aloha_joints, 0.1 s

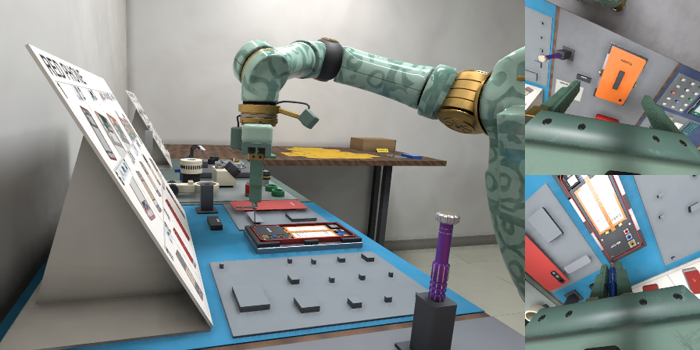R joints 137 52 -123 101 -103 93 -141, 560 -305 76, 0 0 -100, 42 91 0, 13. L joints 139 44 -95 97 159 -128 101, 535 224 234, 0 0 -100, 0 100 0, 110. Torso joints 142. Base. Camera 807 268 221, -40 -90 -18, -91 40 5
[2.421, 0.766, -1.662, 1.696, 2.776, -2.239, 1.760, 1.00, 2.400, 0.912, -2.139, 1.757, -1.795, 1.629, -2.461, 0.12, 0.142, 0.000, 0.000, 0.000]

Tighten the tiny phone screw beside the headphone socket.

[2.417, 0.765, -1.662, 1.696, 2.774, -2.237, 1.758, 1.00, 2.395, 0.912, -2.140, 1.756, -1.795, 1.624, -2.357, 0.00, 0.142, 0.000, 0.000, 0.000]
